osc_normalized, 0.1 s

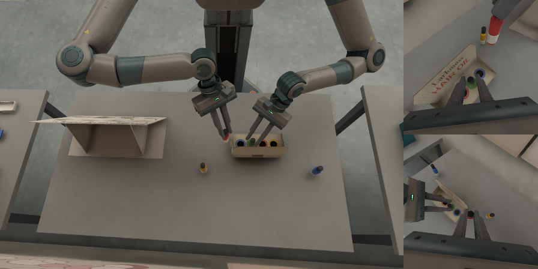R 552 -6 1069, 41 26 -87, 55 -84 0, 18. L 532 105 939, 44 -38 -81, -64 -77 0, 31. Base. Camera 879 -19 1858, -37 -8 -93, -5 100 -6

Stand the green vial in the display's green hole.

[-0.023, 0.075, -0.001, 0.002, -0.006, 0.011, 0.81, -0.025, 0.058, 0.066, 0.006, 0.002, 0.051, 0.52, 0.000, 0.000, 0.000]
